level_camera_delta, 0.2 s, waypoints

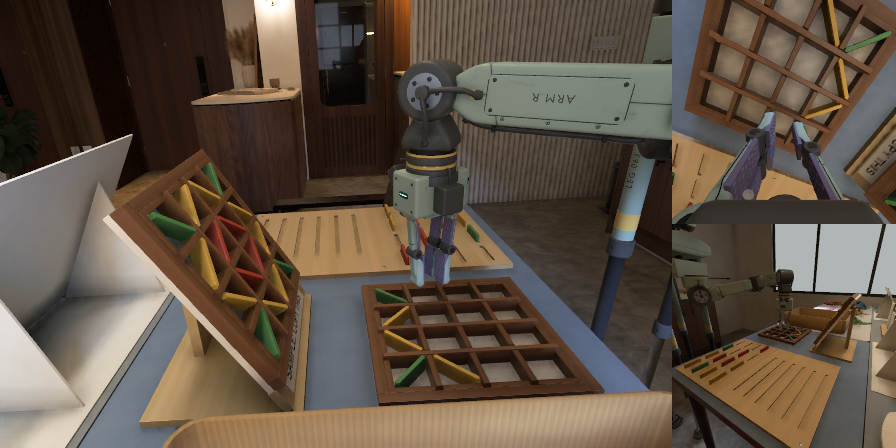R 115 285 504, 0 100 0, -89 0 -45, 21. Base. Camera 354, -2 38 92, 100 5 0

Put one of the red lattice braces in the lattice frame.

R500500556500512500500 B500500500
